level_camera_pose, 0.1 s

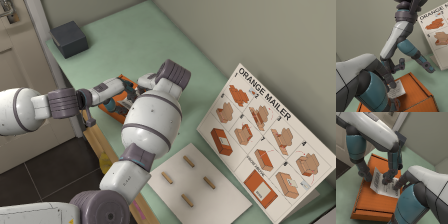R -60 1042 784, 3 100 -6, -53 7 84, 81, tips 21 -14 152, 22 120 155, 9 55 93. L -143 1031 780, 39 90 20, -58 41 -70, 26, tips 22 -33 153, 30 -80 155, 6 -79 155. Base. Camera 1932, 0 81 58, 100 0 0
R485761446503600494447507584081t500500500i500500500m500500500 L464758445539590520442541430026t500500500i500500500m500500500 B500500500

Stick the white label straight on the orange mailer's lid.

R485762445505600492447510584066i500492501 L464758445539590520442541430023t499497500
